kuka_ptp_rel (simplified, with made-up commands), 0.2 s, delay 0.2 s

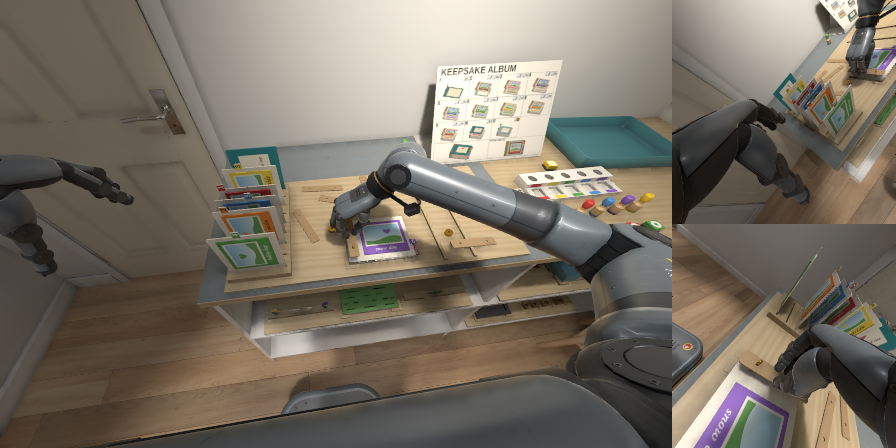R joints 38 59 -44 117 90 -63 -36, 488 -96 68, 0 1 -100, 3 100 1, 6, tips 16 34 124, 24 55 125, 6 59 125, -14 43 56. L joints 67 146 -64 136 -48 46 164, 372 294 307, 0 1 -100, -94 34 0, 96, tips 17 13 122, 29 -106 123, 6 -107 125, -18 -107 121. Torso joints 675. Base. Head -8 52. Camera 125 -10 573, 61 -9 -79, -14 -99 0

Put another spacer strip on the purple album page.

R: PTP_REL {A1 -0.52, A2 -0.32, A3 -0.47, A4 -0.51, A5 -0.53, A6 0.53, A7 -0.61}
R: GRIP(0.0)
